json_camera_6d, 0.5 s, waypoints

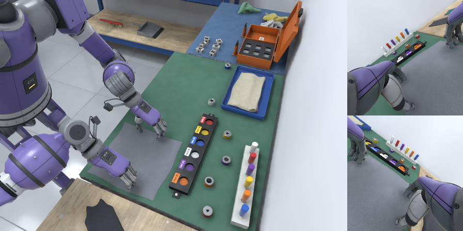R -168 197 777, 1 68 73, 92 28 -27, 59, tips 15 10 124, 21 84 126, 4 85 125, -13 85 121. L -90 67 899, 0 68 73, -92 -29 27, 59, tips 15 -10 124, 21 -84 126, 4 -84 125, -13 -85 122. Base. Camera 731, 0 -68 -73
{"right": {"position": [-0.168, 0.197, 0.777], "rotation": [0.389, -0.673, 0.629, 0.921, 0.279, -0.270], "gripper": 0.059, "thumb": [0.015, 0.010, 0.124], "index": [0.021, 0.084, 0.126], "middle": [0.004, 0.085, 0.125], "ring": [-0.013, 0.085, 0.121]}, "left": {"position": [-0.090, 0.067, 0.899], "rotation": [-0.396, 0.670, -0.628, -0.918, -0.287, 0.274], "gripper": 0.059, "thumb": [0.015, -0.010, 0.124], "index": [0.021, -0.084, 0.126], "middle": [0.004, -0.084, 0.125], "ring": [-0.013, -0.085, 0.122]}, "base": [0.000, 0.000, 0.000]}

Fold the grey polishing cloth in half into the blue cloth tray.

{"right": {"position": [-0.168, 0.206, 0.787], "rotation": [0.389, -0.674, 0.629, 0.921, 0.278, -0.271], "gripper": 0.059, "thumb": [0.015, 0.010, 0.124], "index": [0.021, 0.083, 0.126], "middle": [0.004, 0.085, 0.125], "ring": [-0.013, 0.085, 0.121]}, "left": {"position": [-0.090, 0.076, 0.909], "rotation": [-0.396, 0.670, -0.628, -0.918, -0.285, 0.275], "gripper": 0.059, "thumb": [0.015, -0.010, 0.124], "index": [0.021, -0.084, 0.126], "middle": [0.004, -0.084, 0.125], "ring": [-0.013, -0.084, 0.122]}, "base": [0.000, 0.000, 0.000]}
